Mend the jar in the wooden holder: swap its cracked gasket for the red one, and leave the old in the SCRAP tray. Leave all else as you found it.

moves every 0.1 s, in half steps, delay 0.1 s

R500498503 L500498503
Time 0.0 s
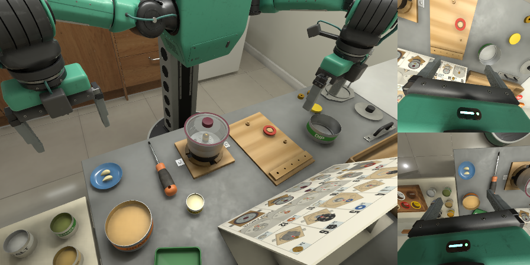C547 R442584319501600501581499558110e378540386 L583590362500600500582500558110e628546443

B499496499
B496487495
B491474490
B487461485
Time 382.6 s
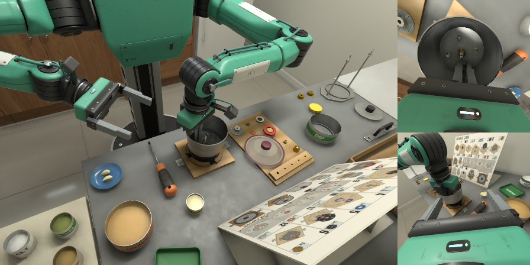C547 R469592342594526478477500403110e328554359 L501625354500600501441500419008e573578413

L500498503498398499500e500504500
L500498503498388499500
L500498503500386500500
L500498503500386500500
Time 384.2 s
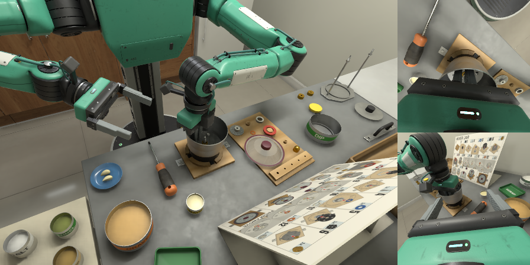C547 R469592342594526478477500403110e328554359 L501625354501600500551500586008e572585413

L499500504500410500510
L499500504500454500507
hold
hold
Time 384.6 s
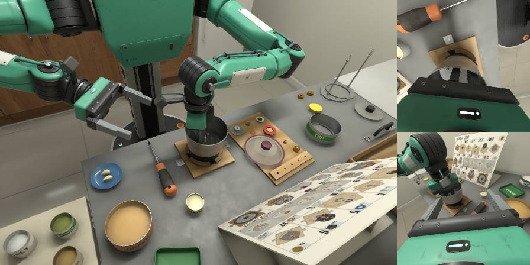C547 R469592342594526478477500403110e328554359 L501625354501600500501500600015e571588413

L502492501e503488500
L504482501e506476500
L504478501499526502500e508460499
L503488503502570501500e508462499
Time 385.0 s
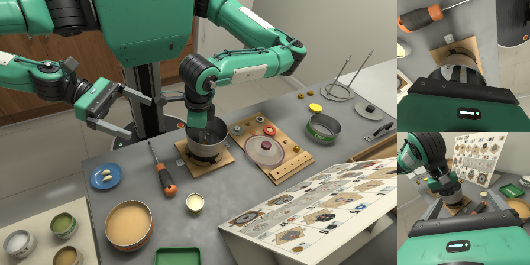C547 R469592342594526478477500403110e328554359 L501623354501600500503500600015e572585413

L503494503500602500500
L502498501500612500500
L500498503500614500500
L500498503500614500500e500492500
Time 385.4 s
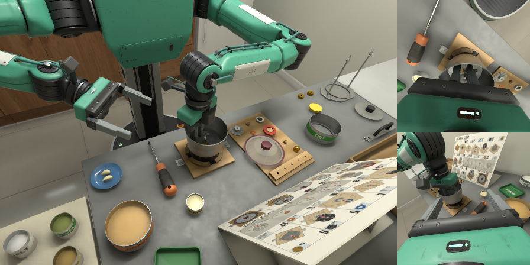C547 R469592342594526478477500403110e328554360 L502622354500600500561500579015e573580413

L500498503502616501500
L500498503502616501500
L500500503500614500500e500494500
L500498503500614500500
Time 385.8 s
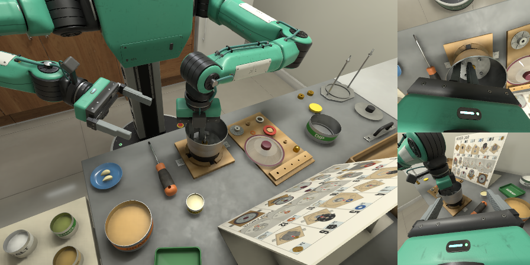C547 R469592342594526478477500403110e328554359 L502623354500600500600500497015e573579413

L500498503500616500500
L500498503499616502500
L500498503499614502500e501490498
L500498503500614500500
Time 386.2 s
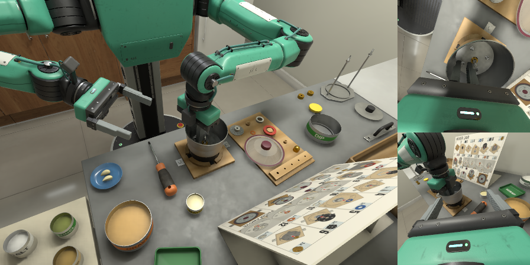C547 R469592342594526478477500403110e328554359 L502623354499600500565500424014e573577413

L500498503500614500500
L500496503500614500500
L502500504500616500500e498490499
L500498503500614500500
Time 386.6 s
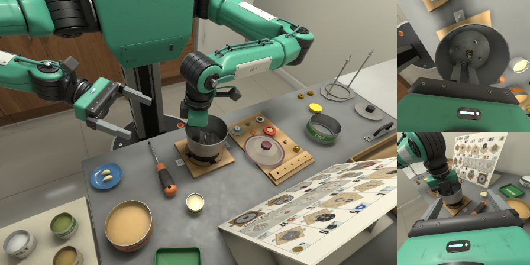C547 R469592342594526478477500403110e328554360 L502623354500600501487501401015e574576413

L499504502499588502500
L497516503500546500500
L499516504
L499508504
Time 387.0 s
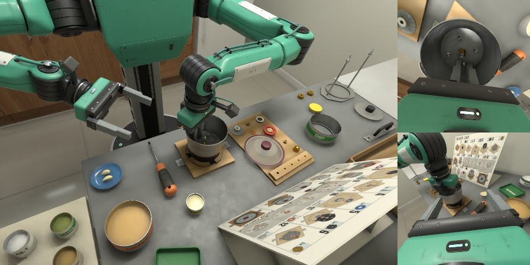C547 R469592342594526478477500403110e328554359 L501624354500600501440500420015e573576413

hold
hold
L500498503499500502485
hold
hold
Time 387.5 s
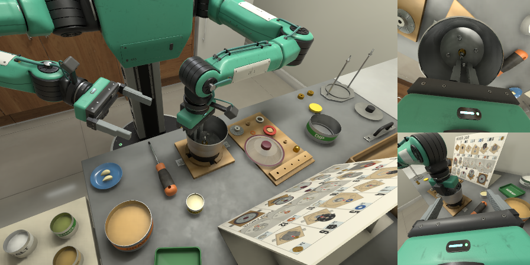C547 R469592342594526478477500403110e328554359 L501625354500600500440500420011e573576413

hold
L500498503500492500500
L500498503500454500500
L500498503500412500500
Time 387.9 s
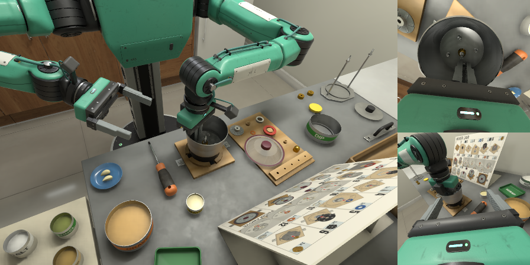C547 R469592342594526478477500403110e328554359 L501625354500600500440500420008e573576413

L500498503500390500500
L500498503500386500500e498502499
L502498504500384500500
L502498504500384500500
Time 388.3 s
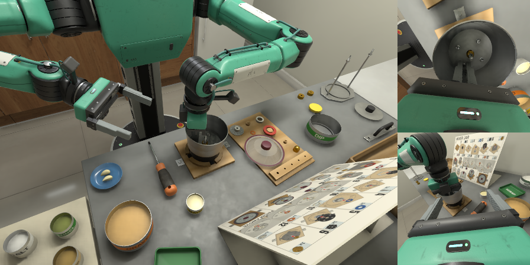C547 R469592342594526478477500403110e328554359 L501625354499600500509500400008e573578413

L502500504501384498500
L503500505503384497500
L502500504501384498500e495502496
L502500504501384498500
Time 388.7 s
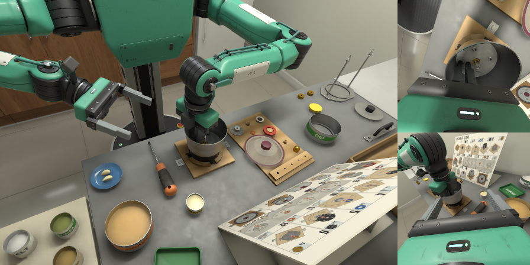C547 R469592342594526478477500403110e328554359 L501625354499600499580500441008e573580413

L502500504503386500500
L500500506500386500500
L500500506500386500500
L500500506500386500500e496510499
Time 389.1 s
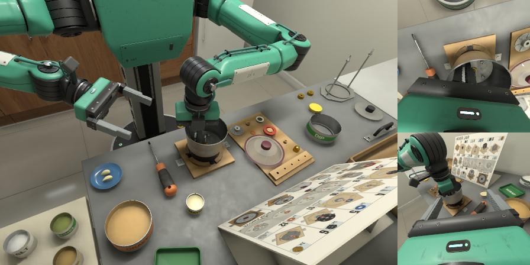C547 R469592342594526478477500403110e328554359 L501625354500600499598500520008e573581413

L499500504501384498500
L499500504501386498500
L500500503500386500500e497514500
L500500503499392502500
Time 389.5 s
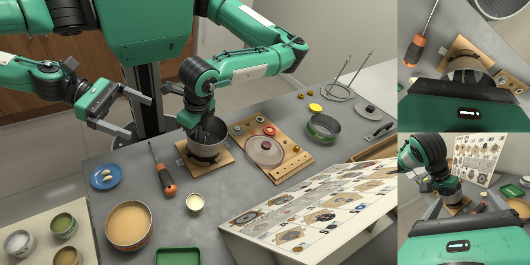C547 R469592342594526478477500403110e328554359 L501625354501600500551500586008e572583413

L500500503499432502500
L500500503500474500500
hold
hold
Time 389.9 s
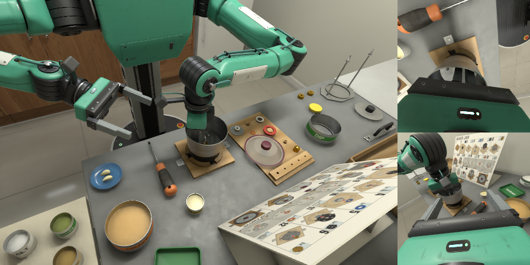C547 R469592342594526478477500403110e328554359 L501625354500600500502500600008e572585413

L500500503500502500510
L500500503499502502507
hold
L502498504500500500500
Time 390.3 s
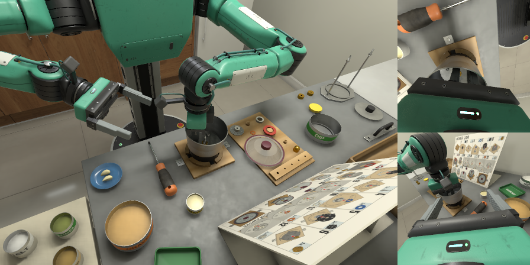C547 R469592342594526478477500403110e328554359 L501625354501600500502500600017e572585413

L502492504
L504466498
L512440489e504444493
L524450465e499432489
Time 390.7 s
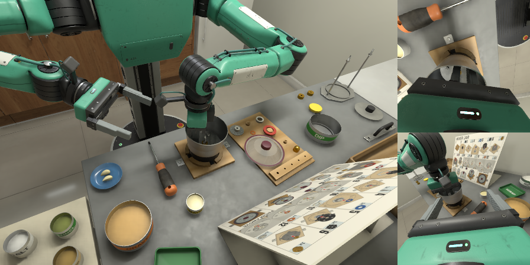C547 R469592342594526478477500403110e328554359 L501623354500600500502500600015e572584413

L532476446500508500500e492458488
L523496460500546500500e491488492
L510500485499586502500e497498497
L500498500499606502500e500496500
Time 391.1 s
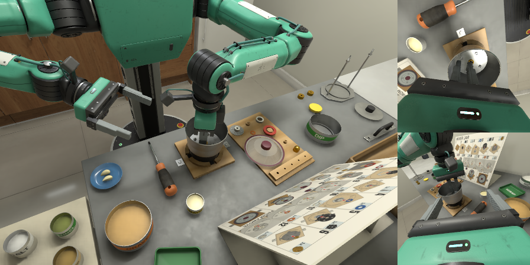C547 R469592342594526478477500403110e328554359 L506617346501600500507500600015e571575411

L499498504500610500500
L500496503500612500500
L500500503500612500500
L500500503500612500500e502494501
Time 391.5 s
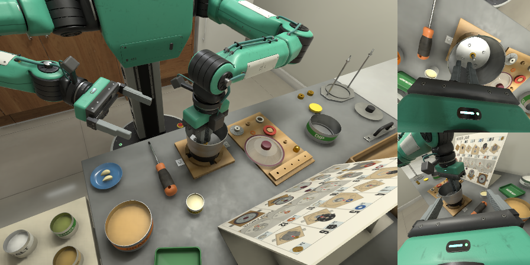C547 R469592342594526478477500403110e328554359 L506616345500600500581500559015e571574411

L500498503500612500500
L502496504500612500500
L500498503500612500500
L500498503500612500500e500496500
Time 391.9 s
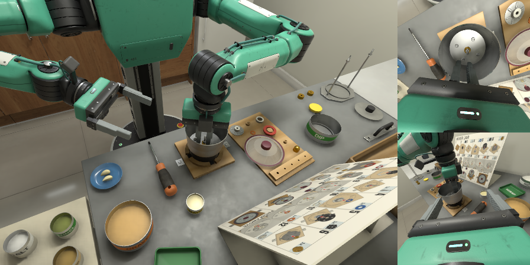C547 R469592342594526478477500403110e328554359 L506617345500600500598500481015e571573411

L500498503500610500500
L502498501500610500500
L502498501500612500500
L500498503499612502500e502496501
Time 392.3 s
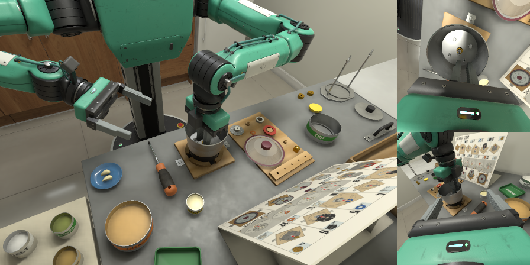C547 R469592342594526478477500403110e328554359 L506617345500600500554500416015e571573411

L500498503499610502500
L500498503500612500500
L500498503500612500500
L500498503500612500500e500496500
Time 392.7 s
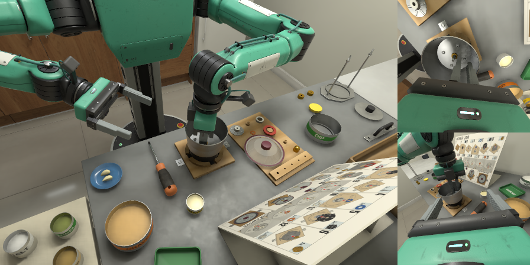C547 R469592342594526478477500403110e328554359 L506617345500600500476500403015e571572411

L503498503500612500500
L502498504500610500500
L500498503500610500500e498498499
L500498503499612502500
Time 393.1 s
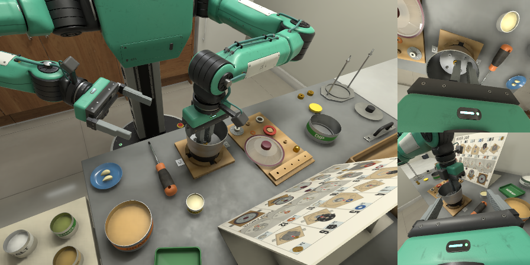C547 R469592342594526478477500403110e328554359 L507617345500600501413501451015e571572411

L500498503499612502500
L500500503500610500500e498496499
L502504501500604500500
L500522500500566500500
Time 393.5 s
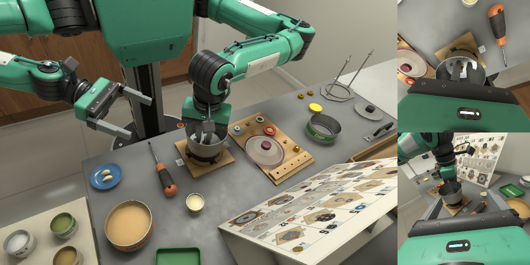C547 R469592342594526478477500403110e328554359 L506617345500600500405500530015e572571411

L500544500500526500500
L500544500
L500530500
L500514503
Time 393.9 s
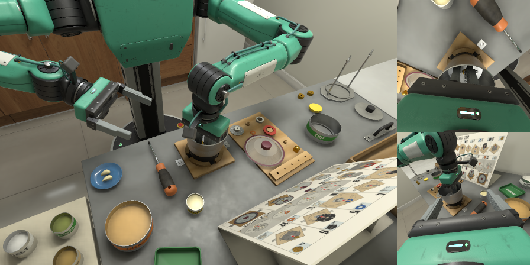C547 R469592342594526478477500403110e328554359 L506624344500600500418500557015e571575411

L500504503
hold
hold
L500502503500498500485
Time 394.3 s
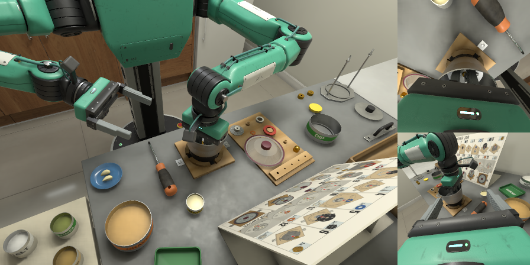C547 R469592342594526478477500403110e328554359 L506626344500600500418500557015e571576411

hold
L500502503500500500500
hold
L500502503500492500500
L500502503500454500500
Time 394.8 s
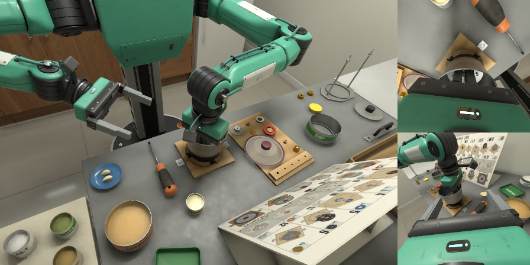C547 R469592342594526478477500403110e328554359 L506626344500600500418500557008e571576411

L500502503500412500500e497502497
L500502503500388500500
L503502503500384500500
L503502503500384500500
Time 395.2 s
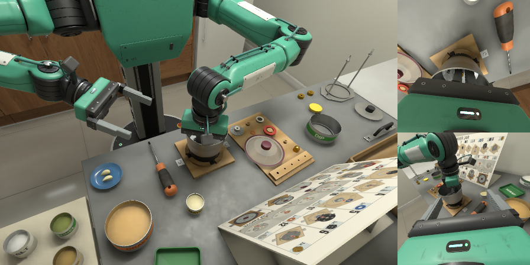C547 R469592342594526478477500403110e328554359 L506626344500600500400500507008e571576411

L503502503500384500500e497504497
L502502504500382500500
L502502504500384500500
L503502503500384500500
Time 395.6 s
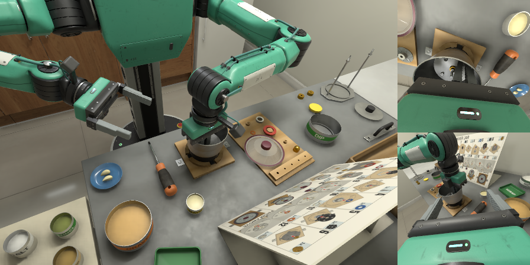C547 R469592342594526478477500403110e328554359 L506625344500600500428500431008e571577411

L502502504500384500500
L502502504500384500500e495506496
L502502504501384498500
L502502504501384498500
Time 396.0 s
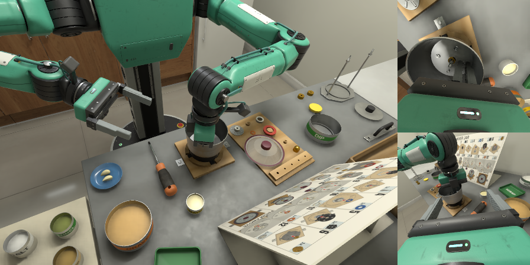C547 R469592342594526478477500403110e328554359 L506625344500600499503500400008e571579411

L502502504502382501500
L502502504502382501500
L500502506500384500500e497512500
L500502506500384500500
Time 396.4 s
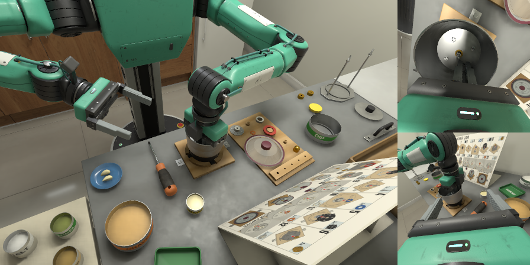C547 R469592342594526478477500403110e328554359 L506625344500600500576500435008e571582411

L500502506502392501500
L500502506502430501500
hold
L500502506502494501500
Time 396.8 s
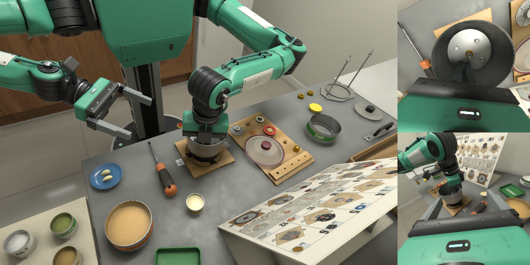C547 R469592342594526478477500403110e328554359 L506625344500600499600500500008e570584411

hold
L500502506500500500510
L500502506500500500507
L502500504
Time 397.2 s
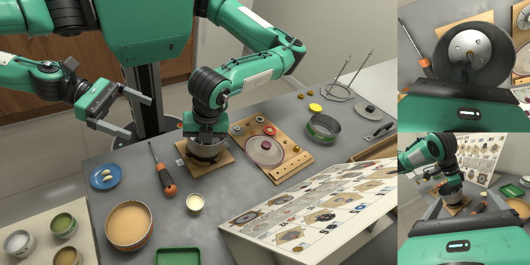C547 R469592342594526478477500403110e328554359 L506625344500600499600500502017e570584411

L503490505e500488497
L502478507500506500500
L500478506500546500500
L499490504500588500500
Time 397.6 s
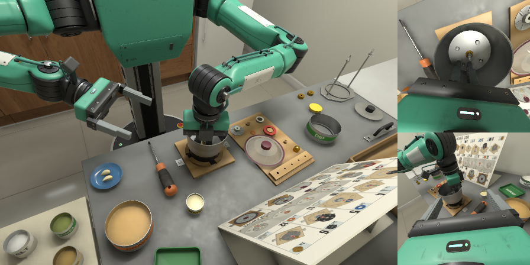C547 R469592342594526478477500403110e328554359 L506624345500600500600500501015e571582412

L500496503500610500500
L502498501500614500500
L502498501500616500500e500484497
L500498503500614500500
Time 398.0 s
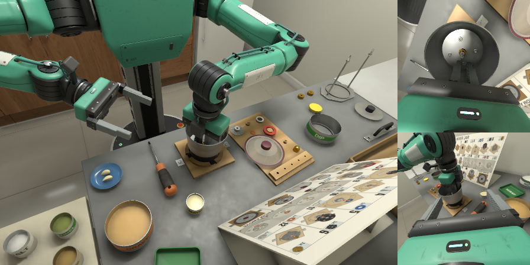C547 R469592342594526478477500403110e328554359 L506622345500600500582500443015e571580411

L502498504500614500500
L502498504500614500500
L500498503500614500500
L500498503500616500500e500492500
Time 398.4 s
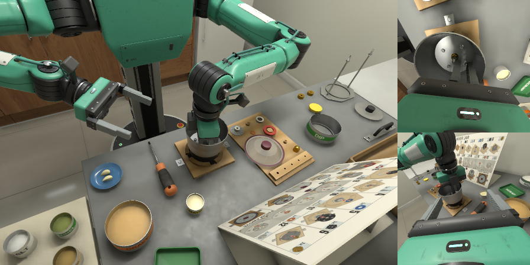C547 R469592342594526478477500403110e328554359 L506623345500600500502500400015e571578411

L500498503500616500500
L500498503500614500500
L500500503500614500500
L502498501499614502500e502494501
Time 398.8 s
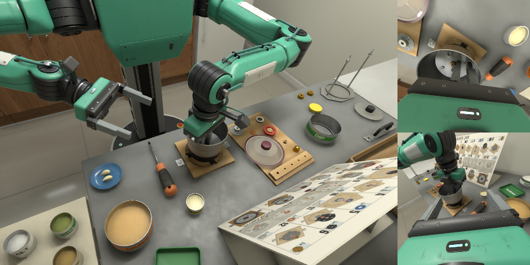C547 R469592342594526478477500403110e328554359 L506623345500600500427501432015e571577411

L502498501499614502500
L502498504500614500500
L500500503500614500500
L500500503500606500500e498490496
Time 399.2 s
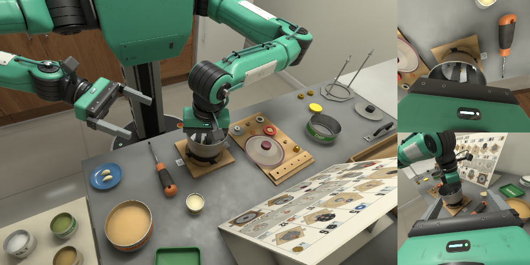C547 R469592342594526478477500403110e328554359 L506622345500600500400500498015e572576411

L500510500500568500500
L500518497500526500500
L500514500
L500508503
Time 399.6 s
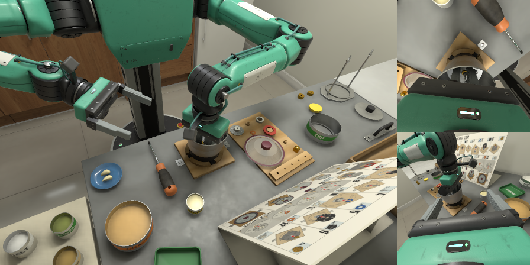C547 R469592342594526478477500403110e328554360 L506624344500600500417500556015e571575411

hold
L500502503500500500485
hold
hold
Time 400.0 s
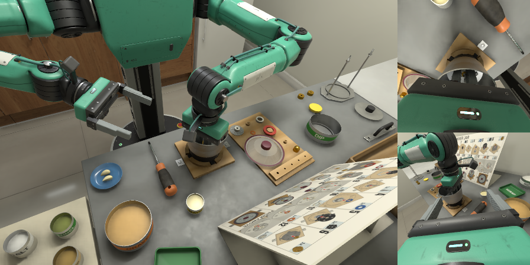C547 R469592342594526478477500403110e328554360 L506626344500600500418500557008e571576411

hold
L500502503500492500500
L500502503500452500500
L500502503500410500500
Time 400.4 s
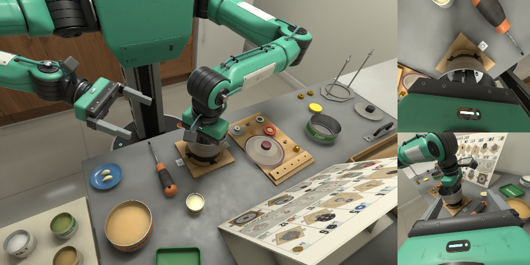C547 R469592342594526478477500403110e328554360 L506626344500600500415500552008e571576411

L500502503500390500500
L500502503500384500500
L502502504500384500500e500508503
L502502504500384500500
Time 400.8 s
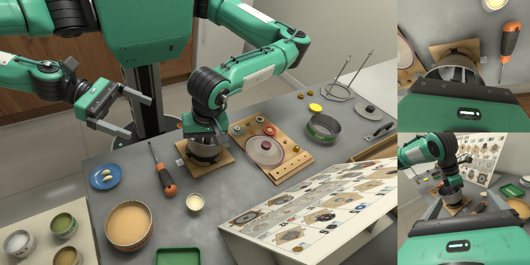C547 R469592342594526478477500403110e328554360 L506625344500600500403500476008e571578411

L502502504500384500500
L500502503500382500500e495508496
L500502503500382500500
L502502504500384500500
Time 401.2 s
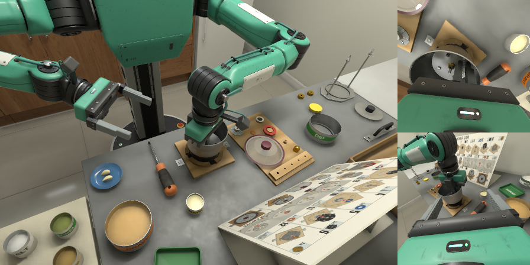C547 R469592342594526478477500403110e328554359 L506625344500600500453500412008e571579411

L502502504500384500500
L502502504500384500500e497512500
L502502504502384501500
L502502504502382501500
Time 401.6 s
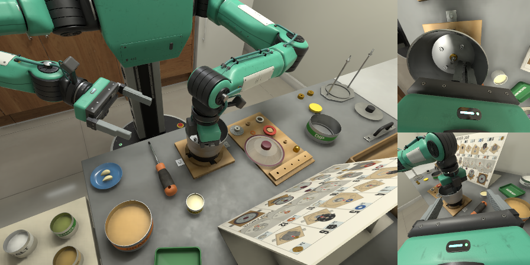C547 R469592342594526478477500403110e328554359 L506625344500600499533499406008e571581411

L500502506502382501500e495510496
L500502506502384501500
L500502506502384501500
L500502506503392500500
